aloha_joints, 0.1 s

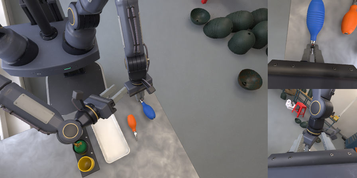R joints -23 71 15 55 49 75 34, 436 269 175, -56 80 -21, 58 56 60, 50. L joints 15 21 -8 117 -35 21 20, 432 367 15, 29 7 -96, 25 -97 0, 10. Torso joints 458. Camera 700 226 780, -38 15 -91, 26 96 5
[0.266, 0.360, -0.147, 2.034, -0.608, 0.367, 0.341, 0.09, -0.407, 1.241, 0.254, 0.959, 0.848, 1.317, 0.586, 0.46, 0.458]

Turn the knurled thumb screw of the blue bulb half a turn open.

[0.251, 0.360, -0.161, 2.039, -0.624, 0.362, 0.359, 0.25, -0.407, 1.241, 0.254, 0.959, 0.848, 1.317, 0.586, 0.46, 0.458]
